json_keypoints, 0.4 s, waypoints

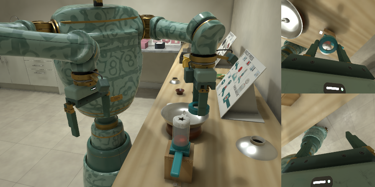R 397 -203 1020, 1 0 -100, 37 -93 0, 110. L 552 65 1049, -1 1 -100, 81 -59 -1, 58. Base. Camera 899 -362 1318, -77 50 -39, 56 83 -4
{"right": {"points": [396.1, -203.3, 1139.9, 373.1, -143.1, 1019.6, 421.4, -263.8, 1020.2]}, "left": {"points": [553.2, 63.9, 1168.6, 583.5, 41.8, 1048.1, 520.3, 88.1, 1049.2]}, "base": [0.0, 0.0, 0.000]}

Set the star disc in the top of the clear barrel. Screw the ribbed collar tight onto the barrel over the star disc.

{"right": {"points": [388.2, -215.3, 1137.8, 364.9, -157.1, 1016.5, 413.6, -277.6, 1019.1]}, "left": {"points": [553.0, 65.0, 1168.7, 580.0, 45.3, 1048.5, 524.5, 85.4, 1048.9]}, "base": [0.2, -0.3, 0.000]}
